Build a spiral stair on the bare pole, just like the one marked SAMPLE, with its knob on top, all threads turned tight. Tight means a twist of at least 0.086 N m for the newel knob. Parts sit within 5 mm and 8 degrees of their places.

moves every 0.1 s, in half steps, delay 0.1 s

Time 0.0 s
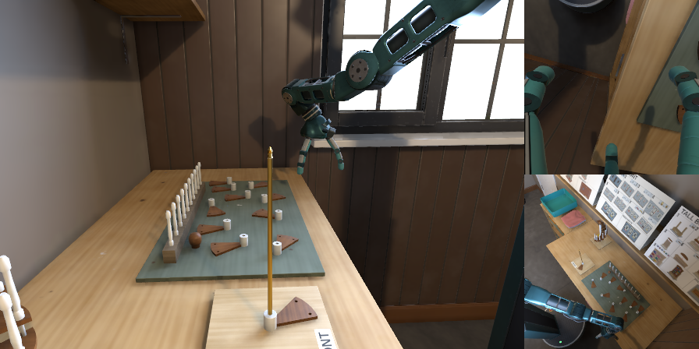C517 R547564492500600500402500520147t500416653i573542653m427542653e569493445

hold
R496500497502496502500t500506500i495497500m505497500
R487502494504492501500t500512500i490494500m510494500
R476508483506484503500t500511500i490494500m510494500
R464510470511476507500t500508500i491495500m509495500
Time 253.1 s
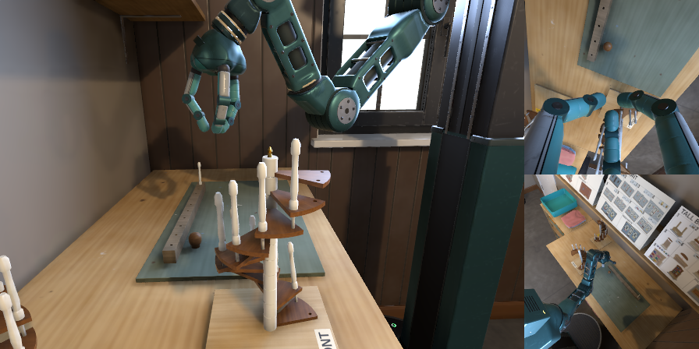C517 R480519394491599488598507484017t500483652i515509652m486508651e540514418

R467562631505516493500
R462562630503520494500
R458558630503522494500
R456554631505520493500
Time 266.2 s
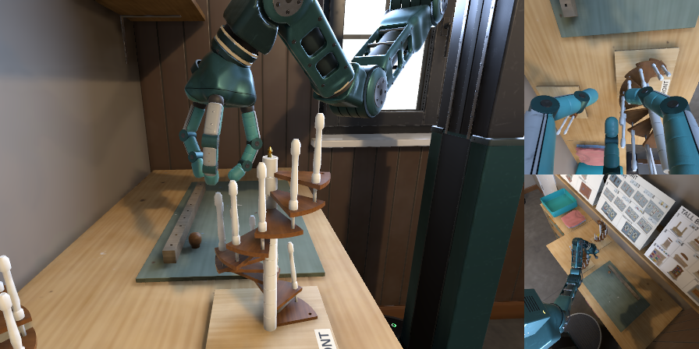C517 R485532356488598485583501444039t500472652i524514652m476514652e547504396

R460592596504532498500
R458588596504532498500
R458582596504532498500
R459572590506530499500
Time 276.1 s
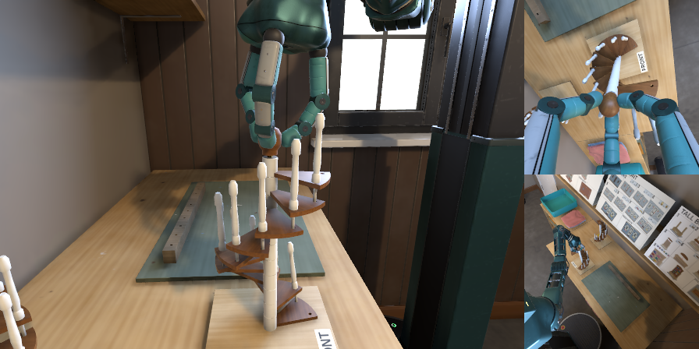C517 R505513336488599496565505424021t500478652i514508651m484509651e557468382

R499498504500476498500t500499500i501501500m499500500
R496500502498450498500t500499500
R496500502498428500500m500500499
R497500504498410500500i500500499
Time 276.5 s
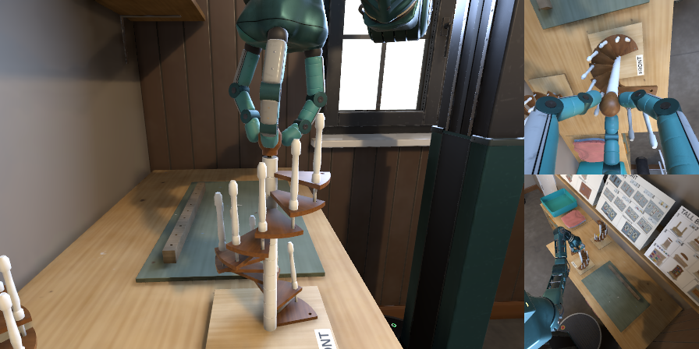C517 R505513337490599493582504442025t500476652i516509651m482510652e557472384

R497500504498400500500t500501499
R496500502498396500500t500502499
R494500501498398500500
R494500501498406500500t500501500i499499500
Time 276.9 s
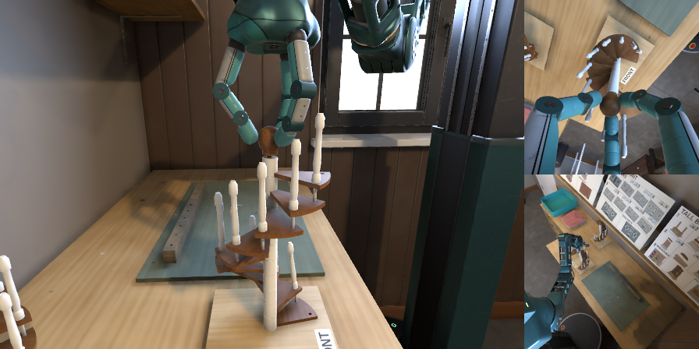C517 R505513337498599487599504512025t500477651i517510650m482511651e558484394

R496500501498422500500t500500502i503502502m497502502
R498500498498444498500t500501502
R500502498500468498500t500503501i503502501m498501501
R502500500500492500500t500511495i486492493m515491493
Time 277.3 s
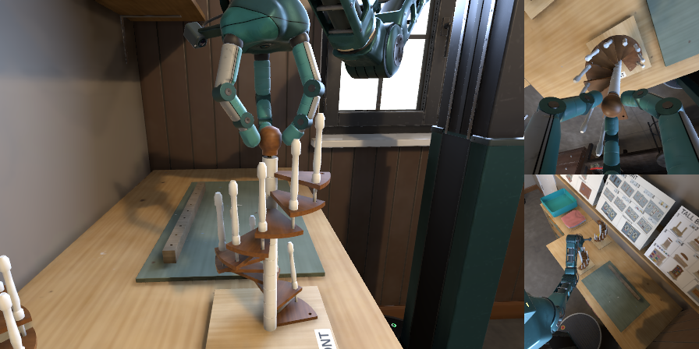C517 R504513337505599487581504559029t500478653i519511652m479512653e554486399

R502500502500516500500t500501500i498499500m503498500
R502500502500538500500t500505498i495497498m506497498
R502500502500554500500t500516493i483490491m517490490
R502500502500570500500t500524487i474485482m527484481
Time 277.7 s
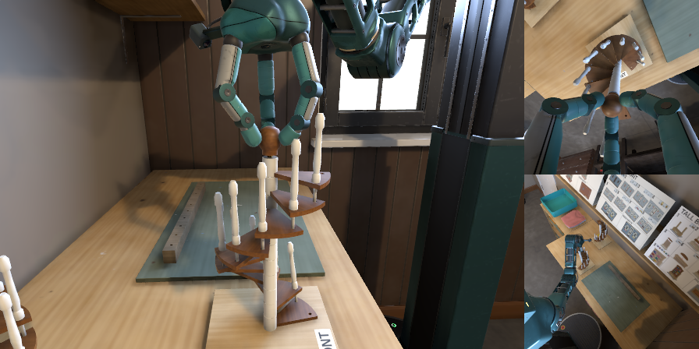C517 R504513337503599487587504549023t500481652i517510652m482510652e555486399

R502500500500580500500t500520489i478487486m523487485
R504500499500588500500t500517491i482489489m519488488
R504498499500592500500t500515493i484490491m517490490
R502498500502590500500i485491491
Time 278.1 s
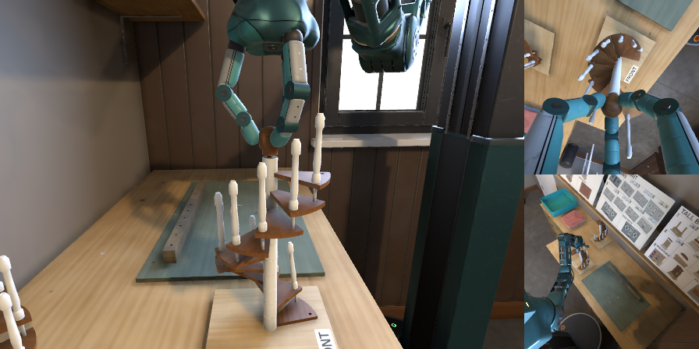C517 R504513337494599487599504485020t500482652i516509651m483510651e558484394

R502500500502582500500t500514493m516490491
R502500500500572500500i486491492m515490491
R502498500500560500500t500510496i490494495m511493495
R500498500500542500500t500503499i497498499m503498499
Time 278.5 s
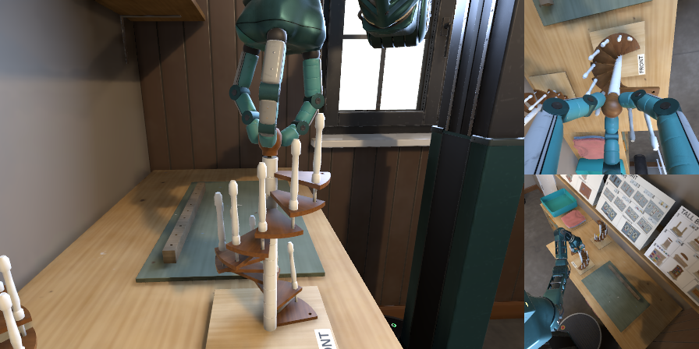C517 R505513337488599492575504434020t500482652i516509651m483510651e558474386

R500498500500524500500t500499500i501500500m499500500
R500500500500500500500t500499500
R500500500500476500500t500498499i501501499m499501499
R498500502500450498500i502501500m498501500
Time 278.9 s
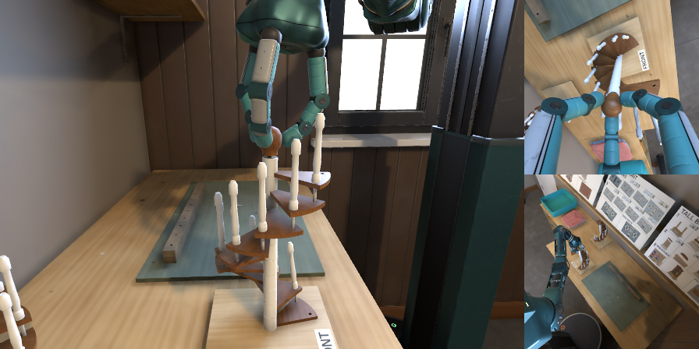C517 R505513337487599494567504426024t500480652i518510651m482511652e557469383

R498500502500428498500t500498500i502501500m498501500
R498500502500410500500t500499500
R498500502500400500500t500498500
R498500502500396500500t500497501i501501501
